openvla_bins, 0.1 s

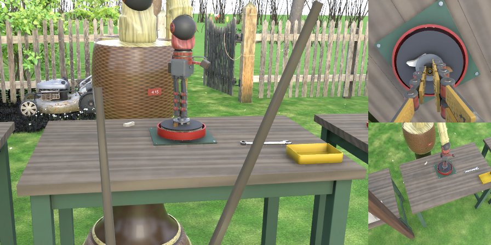R -8 -40 1516, -2 96 27, -34 25 -91, 11. Base. Camera 455, 2 -96 -27

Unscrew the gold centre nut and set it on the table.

128 128 128 129 90 117 12 128 128 128
